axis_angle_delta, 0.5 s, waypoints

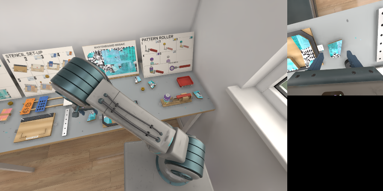R 396 440 857, 0 1 -100, 2 100 1, 70. Base. Camera -4 143 1564, 58 -6 -82, -10 -99 0

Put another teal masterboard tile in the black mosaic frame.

position: 0.2 0.0 -3.4; rotation: -0.04 0.02 -1.00 1.8; gripper: 6.1
base: 0.0 0.0 0.0
